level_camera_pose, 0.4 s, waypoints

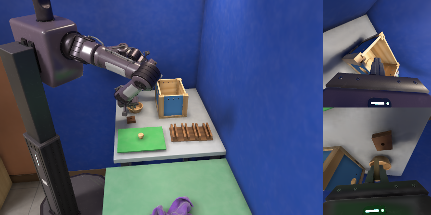R -157 824 1266, 18 76 62, -98 20 5, 13. L 1 711 1451, 76 65 -4, 53 -66 -53, 0. Base. Camera 1766, 1 55 84, 100 -2 0
R461706567518576562402520505013 L500678613576565496553434447000 B500500500

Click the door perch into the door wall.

R467707580539566563425563480000 L501678613576565496553434447000
